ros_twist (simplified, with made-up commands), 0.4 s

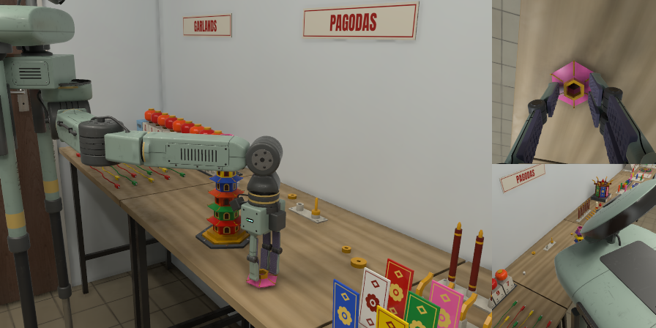R 730 -442 34, 0 0 -100, 71 70 0, 39. Base. Camera 629 -1314 507, 7 96 -27, 100 -7 1

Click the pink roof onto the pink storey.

twist: {linear: {x: 0.000, y: 0.000, z: 0.001}, angular: {x: 0.00, y: 0.00, z: 0.00}}
gripper: {position: 0.000}
cmd_vel: {linear: {x: 0.000, y: 0.000}, angular: {z: 0.000}}
